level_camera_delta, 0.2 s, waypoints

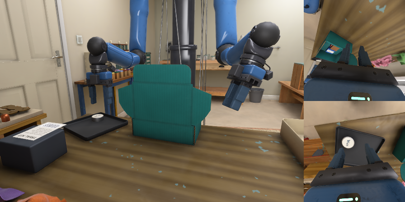R -219 197 758, 0 100 -5, 97 -1 -26, 62. L 242 162 549, -41 91 -12, 19 -5 -98, 28. Base. Camera 288, -1 26 97, 100 2 0

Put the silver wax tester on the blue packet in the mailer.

R491502501502482500500 L500500500 B500500500
